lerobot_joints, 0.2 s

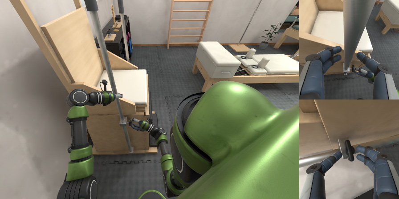R joints 39 -4 76 122 -67 59, 554 -357 685, 90 27 -35, -33 -10 -94, 33, tips 0 -26 145, 12 25 147, -12 25 147. L joints -36 41 84 53 -86 69, 603 -302 995, 49 -64 -59, -80 -61 0, 35, tips 0 27 145, 12 -26 146, -12 -26 146. Torso joints 476. Camera 89 -61 1484, 48 -51 -71, -73 -69 0
{"right_j1.pos": 39.3, "right_j2.pos": -4.4, "right_j3.pos": 76.0, "right_j4.pos": 121.9, "right_j5.pos": -67.2, "right_j6.pos": 58.7, "right_grip.pos": 27, "right_thumb_x.pos": 0.0, "right_thumb_y.pos": -25.7, "right_thumb_z.pos": 145.1, "right_index_x.pos": 11.5, "right_index_y.pos": 24.9, "right_index_z.pos": 146.5, "right_middle_x.pos": -11.5, "right_middle_y.pos": 24.9, "right_middle_z.pos": 146.5, "left_j1.pos": -35.6, "left_j2.pos": 41.1, "left_j3.pos": 84.5, "left_j4.pos": 53.0, "left_j5.pos": -86.3, "left_j6.pos": 68.6, "left_grip.pos": 28, "left_thumb_x.pos": 0.0, "left_thumb_y.pos": 26.6, "left_thumb_z.pos": 145.0, "left_index_x.pos": 11.5, "left_index_y.pos": -25.9, "left_index_z.pos": 146.4, "left_middle_x.pos": -11.5, "left_middle_y.pos": -25.9, "left_middle_z.pos": 146.4, "t1.pos": 475.9}

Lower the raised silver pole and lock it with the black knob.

{"right_j1.pos": 37.2, "right_j2.pos": -2.7, "right_j3.pos": 73.1, "right_j4.pos": 123.3, "right_j5.pos": -66.0, "right_j6.pos": 56.5, "right_grip.pos": 28, "right_thumb_x.pos": 0.0, "right_thumb_y.pos": -26.6, "right_thumb_z.pos": 145.5, "right_index_x.pos": 11.5, "right_index_y.pos": 25.4, "right_index_z.pos": 146.7, "right_middle_x.pos": -11.5, "right_middle_y.pos": 25.4, "right_middle_z.pos": 146.7, "left_j1.pos": -36.0, "left_j2.pos": 41.9, "left_j3.pos": 81.1, "left_j4.pos": 53.0, "left_j5.pos": -84.2, "left_j6.pos": 66.4, "left_grip.pos": 28, "left_thumb_x.pos": 0.0, "left_thumb_y.pos": 26.7, "left_thumb_z.pos": 145.4, "left_index_x.pos": 11.5, "left_index_y.pos": -25.8, "left_index_z.pos": 146.8, "left_middle_x.pos": -11.5, "left_middle_y.pos": -25.8, "left_middle_z.pos": 146.8, "t1.pos": 475.9}
